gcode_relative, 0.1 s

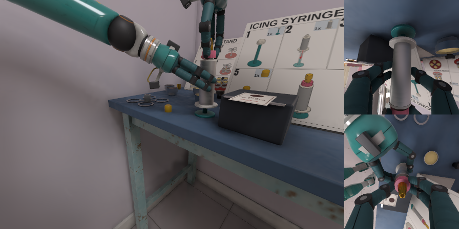R 569 23 166, -2 0 -100, 96 -26 -2, 24, tips 0 -21 145, 12 21 146, -12 20 146. L 571 26 92, 22 -85 -48, 97 26 0, 34, tips 0 26 145, 12 -26 146, -12 -25 146. Base. Camera 186 22 133, 92 23 -33, 24 -97 0

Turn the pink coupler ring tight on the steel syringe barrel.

T1 G91 G1 X0.0 Y0.6 Z-0.1 A0.0 B0.0 C-12.7 S9.1
T2 G91 G1 X0.0 Y0.0 Z0.0 A0.0 B0.0 C0.0 S19.6
